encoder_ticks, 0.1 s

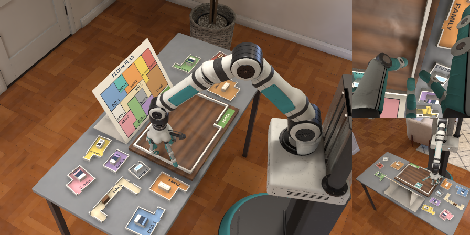R joints 0 37 101 -1 43 -23, 603 2 85, -1 -1 -100, 91 41 -1, 34, tips 0 -25 147, 111 -36 131, 15 20 146, -15 20 146, -111 -36 131. Torso joints 684. Base. Camera 359 1071 1505, 11 -66 -75, -99 -17 0
2044,2467,3197,2039,2532,1782,34,0,-25,147,111,-36,131,15,20,146,-15,20,146,-111,-36,131,684,0,0,2048

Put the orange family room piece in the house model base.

1973,2449,3231,2045,2516,1652,34,0,-25,147,113,-37,128,15,20,146,-14,20,146,-114,-37,128,684,0,0,2048
